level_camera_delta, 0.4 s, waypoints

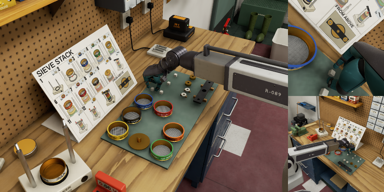R 39 766 982, 7 99 12, -86 0 51, 10, tips 15 27 122, 15 68 123, 6 36 87, -9 32 78, -18 32 70. Base. Camera 794, 0 64 77, 100 0 0

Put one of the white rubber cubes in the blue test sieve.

R500502500500500500493t500506500i501494499m500501500r500500499l500500501 B500500500
